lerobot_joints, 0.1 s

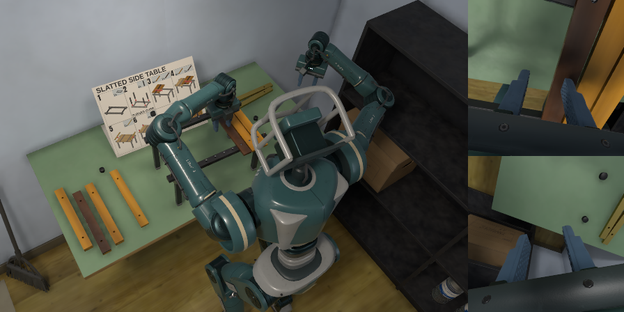R joints 83 71 -59 99 -89 114 -98, 422 -408 273, 1 0 -100, 82 58 0, 42. L joints 115 8 -106 86 -64 81 70, 438 -24 238, -1 0 -100, -4 -100 0, 42. Torso joints 367. Base. Camera -361 558 1416, 45 -37 -81, -55 -83 7
{"right_j1.pos": 82.6, "right_j2.pos": 70.6, "right_j3.pos": -58.8, "right_j4.pos": 98.7, "right_j5.pos": -89.2, "right_j6.pos": 114.1, "right_j7.pos": -97.6, "right_grip.pos": 39, "left_j1.pos": 114.6, "left_j2.pos": 8.3, "left_j3.pos": -105.6, "left_j4.pos": 86.3, "left_j5.pos": -63.9, "left_j6.pos": 80.9, "left_j7.pos": 69.9, "left_grip.pos": 38, "t1.pos": 366.9, "forward.pos": 0.0, "left.pos": 0.0, "turn_left.pos": 0.0}

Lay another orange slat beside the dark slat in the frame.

{"right_j1.pos": 82.5, "right_j2.pos": 70.6, "right_j3.pos": -58.8, "right_j4.pos": 98.7, "right_j5.pos": -89.2, "right_j6.pos": 114.0, "right_j7.pos": -97.7, "right_grip.pos": 39, "left_j1.pos": 115.5, "left_j2.pos": 8.2, "left_j3.pos": -105.8, "left_j4.pos": 86.0, "left_j5.pos": -63.0, "left_j6.pos": 81.4, "left_j7.pos": 69.6, "left_grip.pos": 38, "t1.pos": 367.8, "forward.pos": -0.1, "left.pos": 0.1, "turn_left.pos": 0.0}
